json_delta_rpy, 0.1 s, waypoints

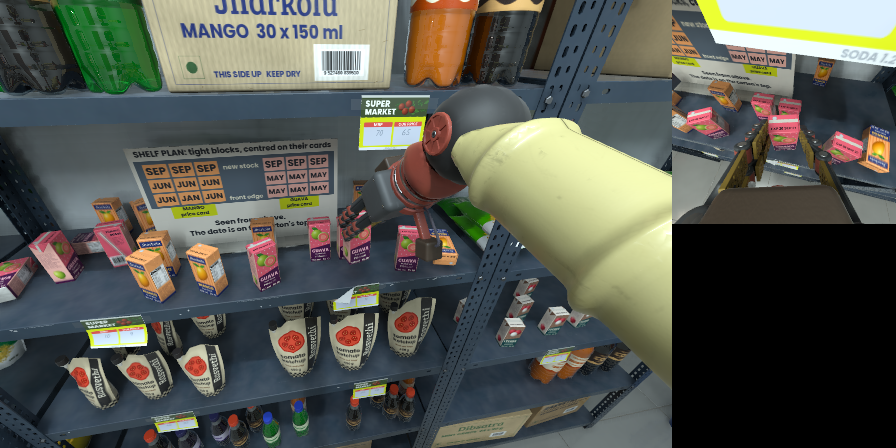R 464 57 139, 68 15 -72, 23 -97 2, 45. Base. Head -10 32. Camera 60 176 400, 83 -15 -53, -17 -98 0

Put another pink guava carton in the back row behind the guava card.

{"arm": {"position": {"x": -20.6, "y": -13.5, "z": 29.2}, "rotation": {"roll": -0.4, "pitch": 1.4, "yaw": -6.3}, "grip": 0.27}, "base": {"forward": 0.2, "left": -0.9, "turn_left": 0.0}, "head": {"pan": -0.1, "tilt": 0.1}}
